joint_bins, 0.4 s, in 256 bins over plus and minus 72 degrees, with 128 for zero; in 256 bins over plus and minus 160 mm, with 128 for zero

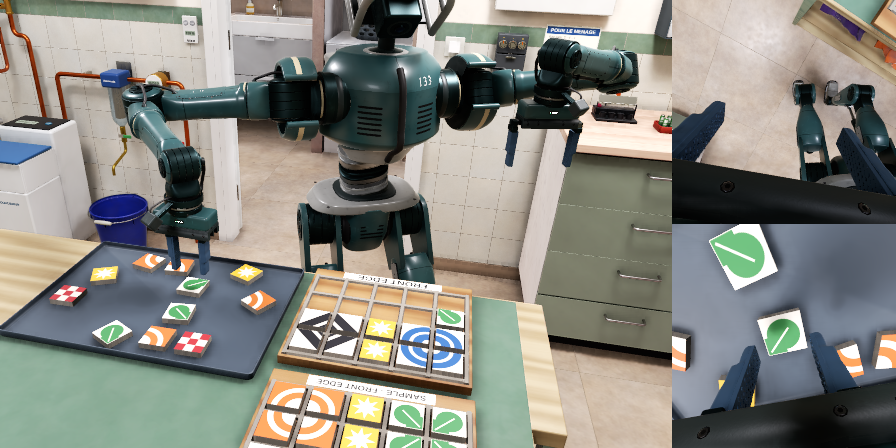R joints 102 106 -109 121 -97 85 46, 279 -469 63, 0 -1 -100, -50 -86 1, 50. L joints 117 65 -90 128 -66 102 -126, 320 241 244, 0 1 -100, -22 -98 0, 110. Torso joints 403. Base. Camera 1247 -456 640, -85 25 -46, 26 96 3

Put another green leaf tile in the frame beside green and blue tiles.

124 127 124 127 125 120 128 137 128 128 128 128 128 128 128 255 128 128 128 128
